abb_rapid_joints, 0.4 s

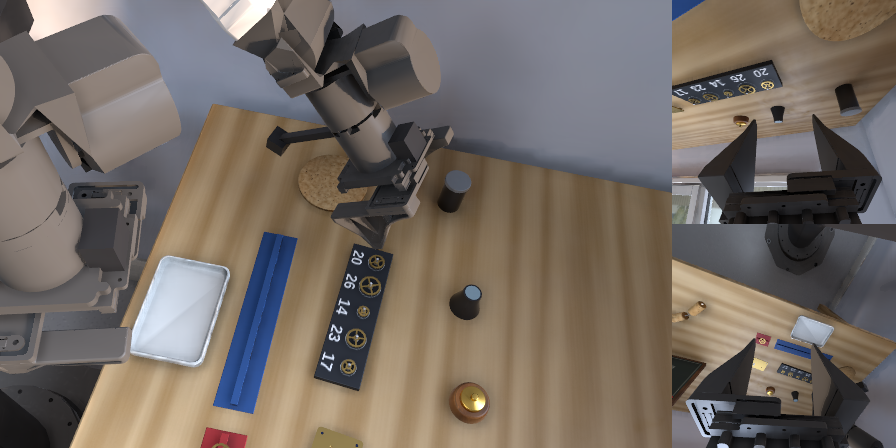R joints 38 25 84 70 90 34, 324 -65 223, 3 1 -100, -6 100 1, 75. L joints 15 57 71 13 83 -9, 630 129 79, 58 -29 -76, 45 89 0, 75. Camera 510 -250 633, 9 55 -83, 100 -3 9
T_ROB_R: MoveAbsJ [37.8,24.7,83.9,69.7,90.4,34.5], vmax, fine, tool0;
T_ROB_R: g_MoveTo 75.0;
T_ROB_L: MoveAbsJ [15.3,56.7,70.7,12.6,82.8,-8.9], vmax, fine, tool0;
T_ROB_L: g_MoveTo 75.0;

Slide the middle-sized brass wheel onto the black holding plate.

T_ROB_L: MoveAbsJ [12.4,54.6,69.0,16.6,82.1,-9.3], vmax, fine, tool0;
